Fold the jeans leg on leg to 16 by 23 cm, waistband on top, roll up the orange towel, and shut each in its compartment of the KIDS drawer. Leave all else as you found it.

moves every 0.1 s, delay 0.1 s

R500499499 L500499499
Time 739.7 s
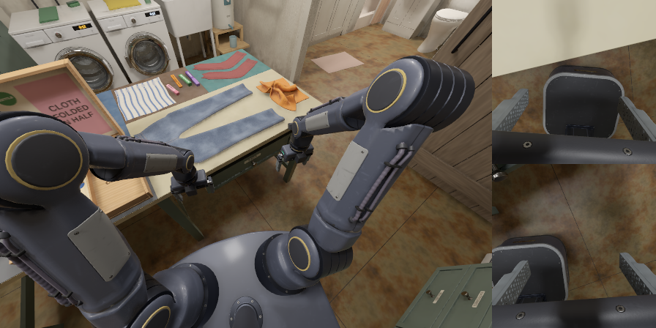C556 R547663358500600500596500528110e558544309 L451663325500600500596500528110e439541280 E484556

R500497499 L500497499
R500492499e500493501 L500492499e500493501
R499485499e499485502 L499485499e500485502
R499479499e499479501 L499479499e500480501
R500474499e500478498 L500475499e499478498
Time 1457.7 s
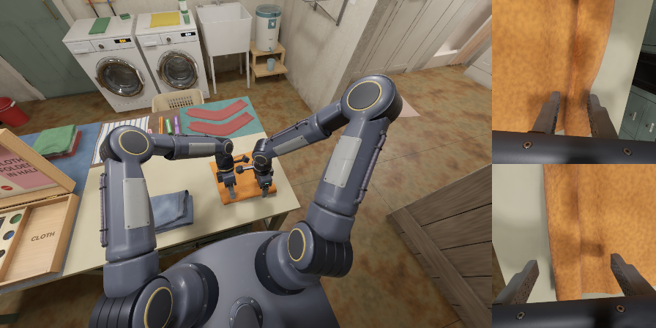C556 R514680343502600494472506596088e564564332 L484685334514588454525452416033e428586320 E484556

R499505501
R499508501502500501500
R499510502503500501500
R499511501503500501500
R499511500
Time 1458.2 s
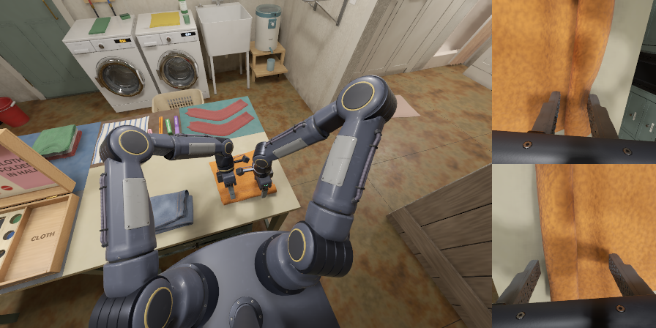C556 R514684344501600497472503596084e563565334 L484685334514588454525452416033e428586320 E484556

R500509499
R500506500
R499503500501500500500
hold
R500500499
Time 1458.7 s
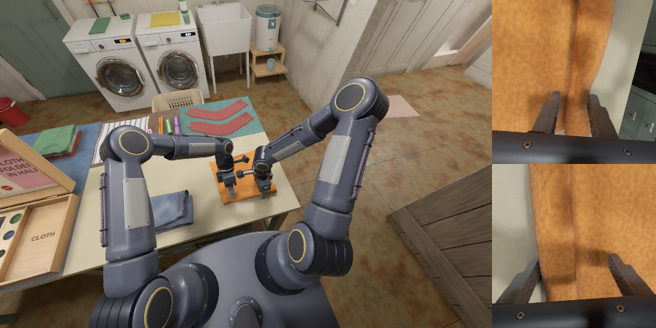C556 R514688344500600499472501596084e561567336 L484685335514588454525452416033e428586320 E484556

hold
R500500499499500500493
R499500500
R499500501498500499500
R499500501
hold
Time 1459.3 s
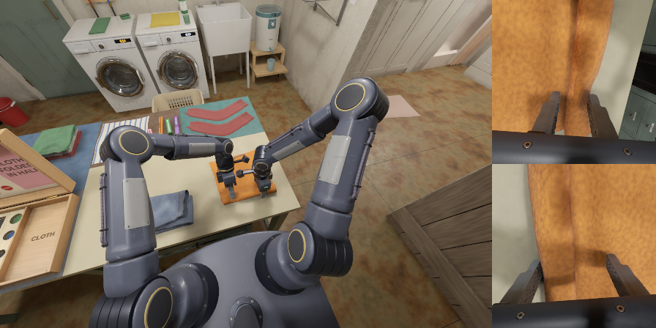C556 R514687344500600498472502596077e561567336 L484685335514588454525452416033e428586320 E484556

hold
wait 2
R500500502495500499492
R499498503492500498500
R499499502494500498500
R500501500497500499504
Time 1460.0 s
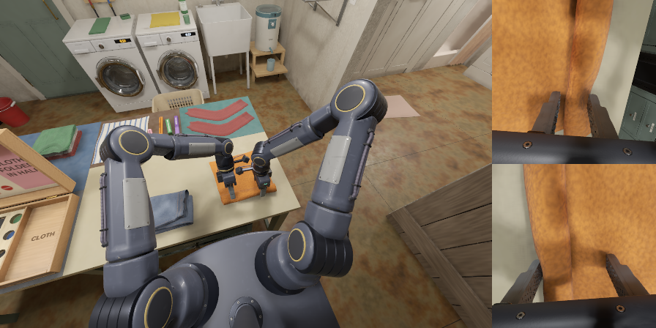C556 R514687346502600492472508596076e562569337 L484685335514588454525452416033e428586320 E484556

R500500498
hold
hold
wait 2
L499499499503500501500
L499496500506501502500
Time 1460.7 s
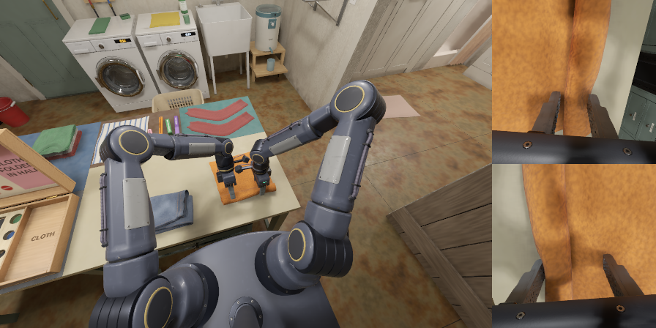C556 R514687346503599490472510596070e562570338 L484685335514588454525452416033e428586320 E484556

L500494500507501502500
L500492499506500502500
hold
hold
L500499499501500500500
